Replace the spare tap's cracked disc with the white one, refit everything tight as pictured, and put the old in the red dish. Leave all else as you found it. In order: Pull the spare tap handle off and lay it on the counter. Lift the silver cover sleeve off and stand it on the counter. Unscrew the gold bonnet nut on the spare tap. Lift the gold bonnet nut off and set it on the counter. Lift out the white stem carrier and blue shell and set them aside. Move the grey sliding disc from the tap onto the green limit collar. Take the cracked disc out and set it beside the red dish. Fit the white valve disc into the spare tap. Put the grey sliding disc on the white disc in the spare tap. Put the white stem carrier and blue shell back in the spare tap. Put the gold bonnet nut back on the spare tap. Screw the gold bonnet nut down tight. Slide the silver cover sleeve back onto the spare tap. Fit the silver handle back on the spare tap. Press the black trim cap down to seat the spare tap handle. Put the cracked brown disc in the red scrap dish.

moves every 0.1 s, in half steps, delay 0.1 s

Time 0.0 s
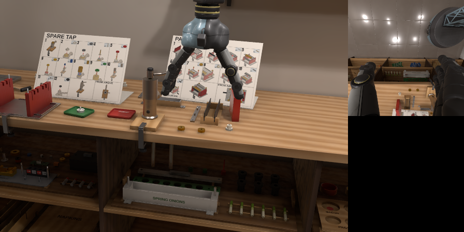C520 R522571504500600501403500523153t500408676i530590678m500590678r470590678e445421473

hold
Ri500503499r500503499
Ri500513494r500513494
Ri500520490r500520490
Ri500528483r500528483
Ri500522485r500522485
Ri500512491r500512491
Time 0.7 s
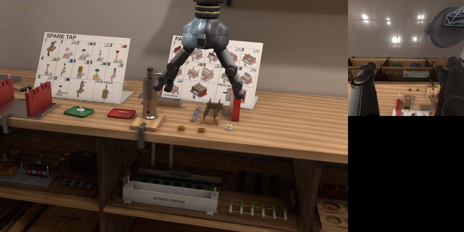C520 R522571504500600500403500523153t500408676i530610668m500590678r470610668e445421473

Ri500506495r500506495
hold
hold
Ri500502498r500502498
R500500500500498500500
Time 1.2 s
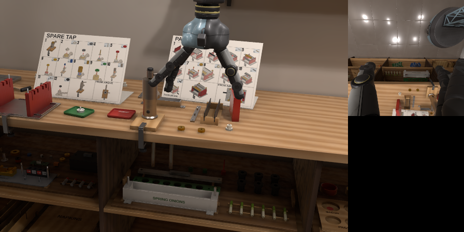C520 R522571504500600500403500523153t500407676i530623659m500590678r470623659e445421473

R500502502498494500500
R502504502496490498500i500503497r500503497
R502506504496488498500i500503497r500503497
R501506506496484498500e504496519
R501508506494480495500
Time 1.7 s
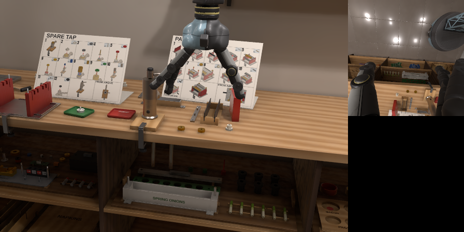C520 R522572504501600498401502515153t500407676i530622659m500590678r470622659e445421474

R503508508492476495500
R503508508490472495500e505498527
R505510509490468495500e507496533
R505510513490464495500e506496535
R507510515488462495500e506496537
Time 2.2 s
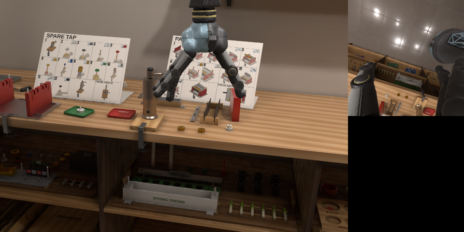C520 R524575506507599492401506489153t500407676i530622659m500590678r470622659e447421480

R506510517488458495500e506496541
R506510519486456495500e505496545
R506510521486452495500e505494547
R507508525486448497500e505494551
R507508527484446496500e505494553
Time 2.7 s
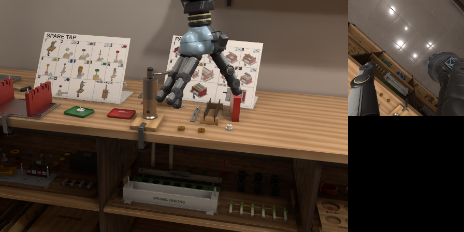C520 R526578511516598486414507449153t500407676i530622659m500590678r470622659e449420491

R507508531484444496500e502496555
R506506535482442496500e500494556
R508504539482440496500e498494558
R510502543482436496500e498494560
R509500549482434496500e496494562
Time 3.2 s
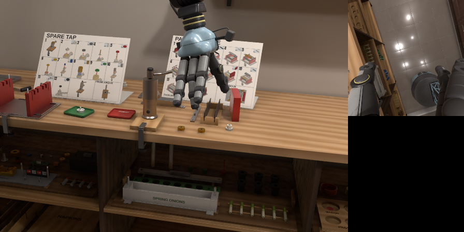C520 R528580520528595483454498411153t500407676i530622659m500590678r470622659e449419504

R510498555482434496500e493492564
R512496562484434496500e493494564
R511494569484432496500e491494565
R510494575484430494500e487496565
R507492583484428494500e485496565
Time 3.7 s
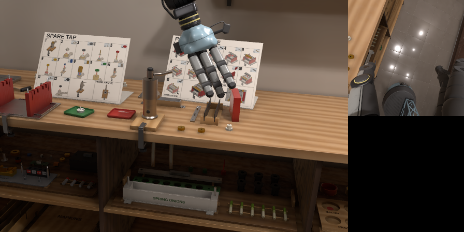C520 R531579537539591491516483403153t500407676i530622659m500590678r470622659e448417520

R505490589484428494500e485496565
R502488595484428494500e483496565
R496490600486428497500e481498564
R490490601486428497500e480498560
R484490601486428497500e480498556
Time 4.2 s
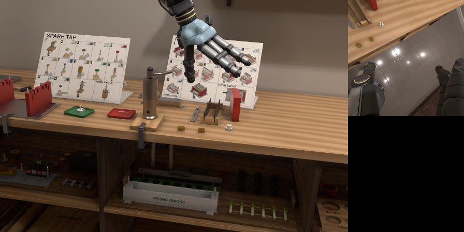C520 R532577559544589505567471432153t500407676i530622659m500590678r470622659e444416537

R476490598486430499500
R470490595486432499500
R464492593486432499500
R459492582488434501500
R456492578488436503500
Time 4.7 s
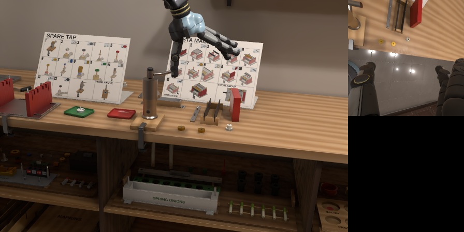C520 R523575588536591522593463498153t500407676i530622659m500590678r470622659e437416553

R452494573486438503500
R451494567486440503500
R450494557486442503500
R453492547485446505500
R453492541485450505500
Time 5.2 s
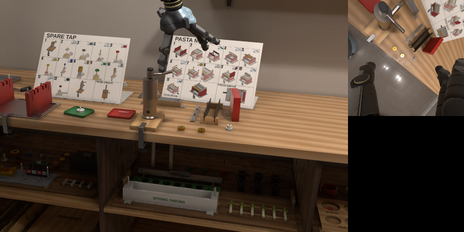C520 R510573605520595526578469554153t500407676i530622659m500590678r470622659e430415564

R456492536483454504500
R461494528483458504500
R464494522485460505500
R468492517485464505500
R472490513486468503500
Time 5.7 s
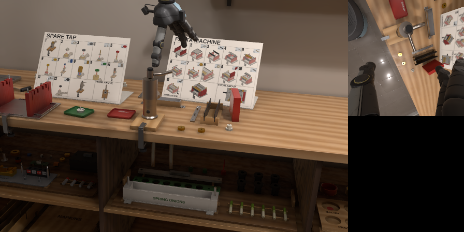C520 R499571613508598518550481584153t500407676i530622659m500590678r470622659e424415573

R475492511488472503500
R477494508488474503500
R483494504490478503500
R485494505490482503500
R488494503492486501500
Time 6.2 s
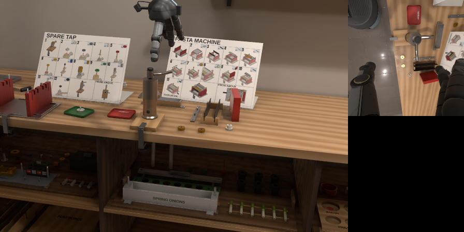C520 R493569615502600508528491596153t500407676i530622659m500590678r470622659e419415579

R490494501494488501500
R494496499496492502500
R498498500
R498500500498498500500
hold
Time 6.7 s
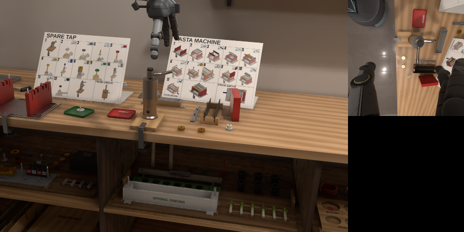C520 R491568615501600504521496598153t500407676i530622659m500590678r470622659e417415581

hold
hold
hold
hold
hold
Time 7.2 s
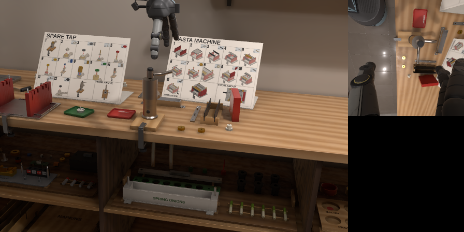C520 R491568615501600504520496598153t500407676i530622659m500590678r470622659e417415581

R500498500e498502496
Re496504496
Re494506495
Re494506495
Re492508495
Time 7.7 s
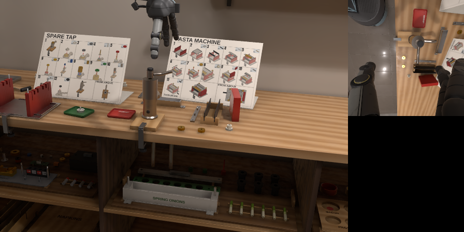C520 R491568615501600504520496598153t500407676i530622659m500590678r470622659e416416580

Re490510497
Re490512495
Re491512493
Re489514493
Re486516495
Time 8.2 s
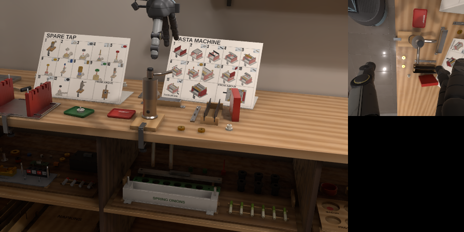C520 R491568615501600504520496598153t500407676i530622659m500590678r470622659e414419579

Re487518493
R500498502e487518491
Re485520490
Re485520492
Re485520490
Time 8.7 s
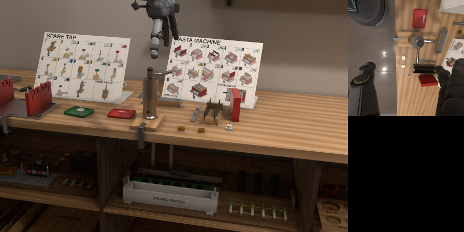C520 R491568615501600504520496598153t500407676i530622659m500590678r470622659e410423577

Re485522490
Re485524490
R500498500e485522488
Re487524489
Re485526490
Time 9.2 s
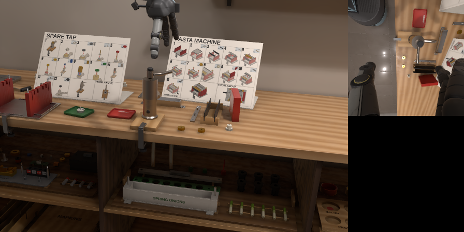C520 R491568615501600504520496598153t500407676i530622659m500590678r470622659e406429574

Re485526490
Re487526491
Re487526491
Re487526489
Re487528489
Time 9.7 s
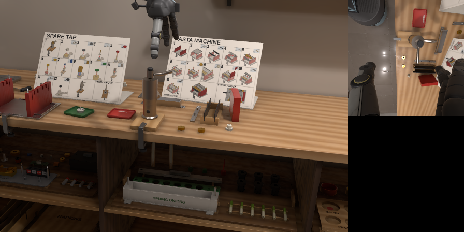C520 R491568615501600504520496598153t500407676i530622659m500590678r470622659e402436571

Re487528489
Re487528491
Re489528491
Re489528491
R500500500e489528489
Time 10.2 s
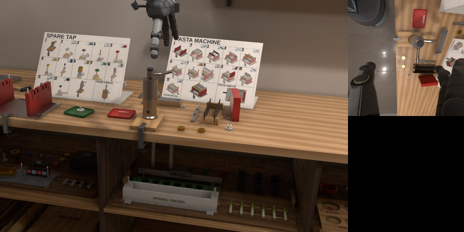C520 R491568615501600504520496598153t500407676i530622659m500590678r470622659e399443568

Re489530489
Re489532491
Re489532491
Re491532491
Re493528491
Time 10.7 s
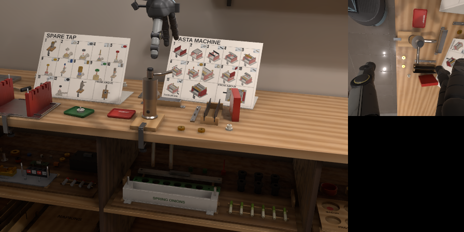C520 R491568615501600504520496598153t500407676i530622659m500590678r470622659e396451565

R498502500e495524493
Re494520495
Re494520495
Re496516496
Re498514498
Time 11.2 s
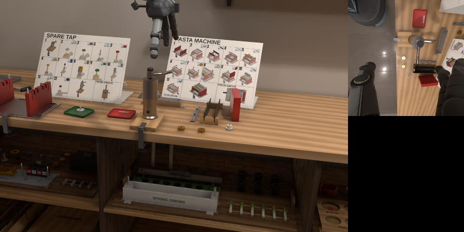C520 R491568615501600504520496598153t500407676i530622659m500590678r470622659e394457563

R500502500
Re498510498
hold
hold
hold
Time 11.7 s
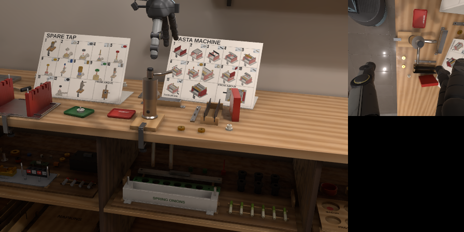C520 R491568615501600504520496598153t500407676i530622659m500590678r470622659e393460563

hold
R500498500t500501500i500503497r500503497
R500492500t500504500m500496500
R500482500t500507500m500493500
R500476500t500509500i500503497m500490500r500503497
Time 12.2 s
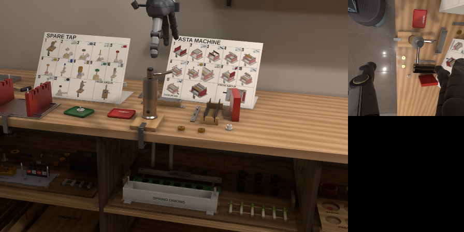C520 R491567615501600504520496598153t500410676i530622660m500588678r470622660e393460563

R500476502t500510500m500490500
R499480506t500510499m500490499
R499490510t500508499m500490499
R501500514t500507500m500489500
R500514516t500506500m500489500
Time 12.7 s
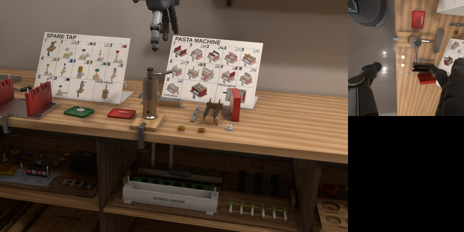C520 R491562616501600504520496598124t500424676i530621660m500571678r470621660e392459562

R500526520t500507500m500489500
R500536524t500508500m500489500
R499542528t500508500m500489500
R499548532t500508499m500488500
R499552532t500509500m500488500
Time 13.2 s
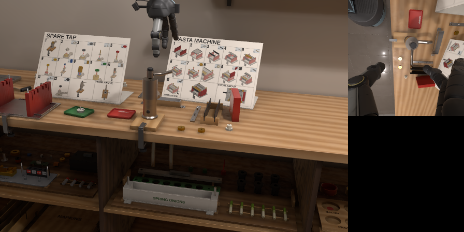C520 R491571623501600504520496598097t500434676i530621660m500554678r470621660e395462566

R501556530t500509500m500488500
R500558524t500509500m500489500
R500560518502500500500t500509500m500489500
R499560512t500509500m500488500
R500554504t500510500m500488500e508520517
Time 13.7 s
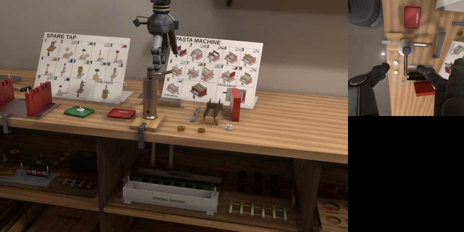C520 R491586629500600504520496598068t500446676i530621660m500537678r470621660e399469573

R500548500t500511500m500488500
R500536500t500512500m500495500
R500528500t500512500m500495500
R498520500t500512500m500497500
R498512500t500512500
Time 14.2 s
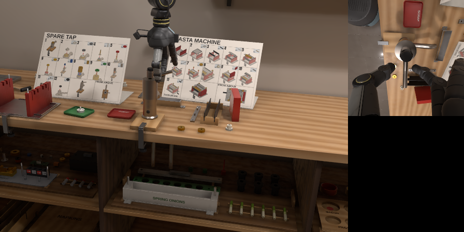C520 R491597630500600504520496598041t500461676i530621660m500525678r470621660e401473576

R500504500t500512500
Rt500508498i500502498m500487496r500502498
R500500500t500501500i500504496m500499500r500504496
Rt500502500i500504496r500504496
Rt500502501m500506502
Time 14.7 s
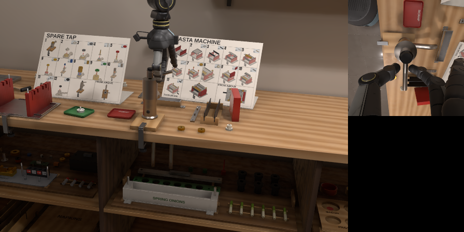C520 R491598630500600504520496598022t500473675i530620661m500518677r470620661e402474577

Rt500503500
hold
hold
Rt500504500m500496500
R500502498500498500500t500505500m500495500
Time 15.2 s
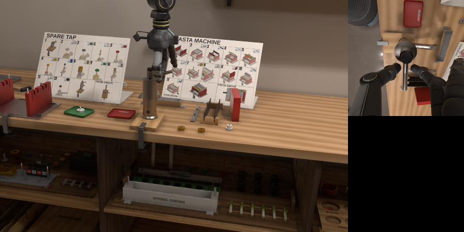C520 R491598630500600504520496598024t500475676i530620661m500522678r470620661e402474577

Rt500505500m500495500
R500500500500502500500t500505500m500495500
Rt500505500m500495500
Rt500505500m500495500
Rt500505500m500495500
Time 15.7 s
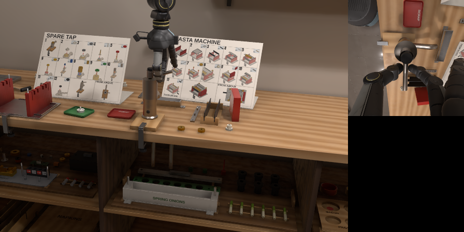C520 R491598630501600504521496598009t500482676i530620661m500515678r470620661e402474577

Rt500505500m500495500
Rt500505500m500495500
Rt500505500m500495500
R500496500t500501500m500498499
R498492500t500505498i500503497m500491496r500503497
